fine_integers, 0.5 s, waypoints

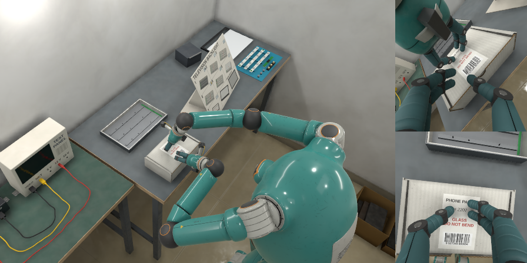R 595 94 89, 32 2 -95, 31 -95 9, 24, tips 0 -22 146, 12 20 147, -12 20 147. L 494 113 115, 81 -7 -58, -46 -69 -55, 20, tips 0 19 145, 12 -17 146, -12 -18 146. Base. Camera -120 807 1386, 40 -51 -76, -71 -70 9
59541,9356,8938,30207,5071,4994,2416,0,-2153,14556,1152,1973,14664,-1152,1974,14663,49374,11301,11451,-23362,10452,-12421,1996,0,1930,14540,1151,-1730,14619,-1152,-1820,14619,0,0,0

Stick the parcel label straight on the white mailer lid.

56986,8973,9605,30102,5039,4994,2450,0,-2219,14567,1151,2010,14674,-1151,2001,14673,50529,20765,14360,-22840,12975,-12995,3086,0,2514,14545,1152,-2407,14622,-1151,-2433,14621,38,-33,-2
